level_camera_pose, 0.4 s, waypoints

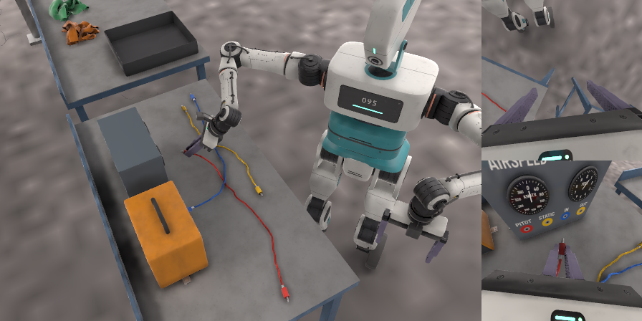R -256 1141 1052, -67 74 8, 11 0 99, 15. L 408 1051 570, 0 100 0, 88 0 -48, 128. Base. Camera 2093, -4 75 66, 100 5 0
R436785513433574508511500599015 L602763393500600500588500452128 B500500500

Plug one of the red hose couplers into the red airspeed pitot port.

R434786498435574482473500596000
